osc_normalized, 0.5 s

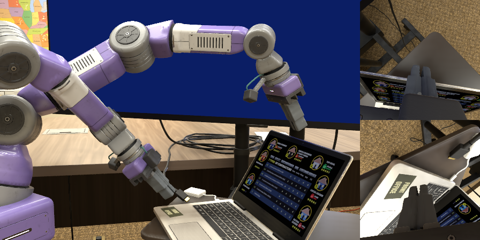R 284 419 747, 47 45 -76, -25 89 37, 3. L 550 593 921, 32 39 -87, 77 -63 0, 4. Camera 826 -322 1062, -56 82 -14, 83 56 0

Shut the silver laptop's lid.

[0.006, -0.003, -0.146, -0.154, -0.242, 0.106, 0.86, 0.064, 0.078, -0.186, 0.000, 0.000, 0.000, 0.85]
